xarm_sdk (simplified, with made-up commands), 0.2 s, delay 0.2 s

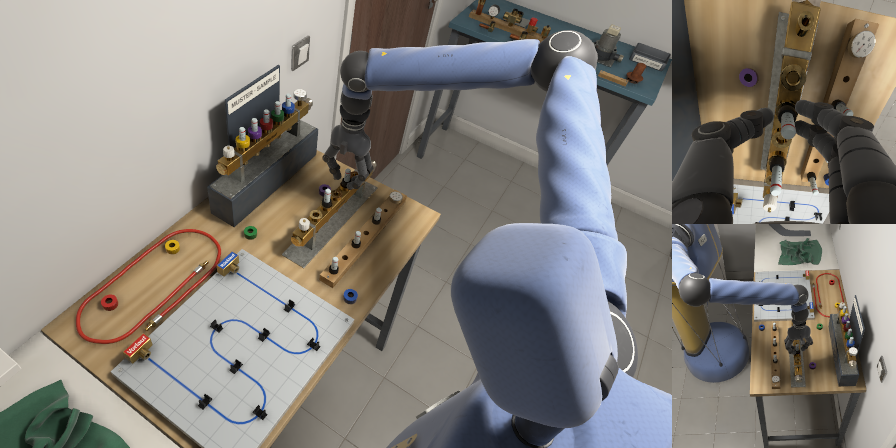R 786 -490 134, -1 0 -100, -94 -34 1, 27, tips 0 -26 177, 15 24 178, -15 24 178. Camera 85 301 1118, 45 -49 -75, -67 -74 9
arm.set_servo_cartesian([786.3, -489.8, 133.6, 179.6, -0.2, -69.8])
arm.set_gripper_position(151)
arm.move_thumb(0.0, -25.6, 176.5)
arm.move_index(15.2, 24.1, 177.9)
arm.move_middle(-15.2, 23.9, 177.9)

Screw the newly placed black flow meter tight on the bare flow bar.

arm.set_servo_cartesian([784.2, -489.0, 133.0, 179.7, 0.1, -24.0])
arm.move_thumb(0.0, -25.4, 176.2)
arm.move_index(15.2, 23.7, 177.8)
arm.move_middle(-15.2, 23.6, 177.8)
